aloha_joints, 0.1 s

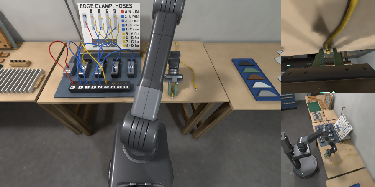R joints 16 60 87 -11 76 -8, 377 -203 836, -70 0 -71, 0 -100 0, 26. Torso joints 483. Base. Head 0 55. Camera -96 -1 1514, 57 0 -82, 0 -100 0
[0.280, 1.054, 1.524, -0.200, 1.329, -0.148, 0.24, 0.483, 0.000, 0.000, 0.000, -0.001, 0.960]

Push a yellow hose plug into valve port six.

[0.280, 1.054, 1.525, -0.201, 1.329, -0.148, 0.00, 0.483, 0.000, 0.000, 0.000, -0.001, 0.960]
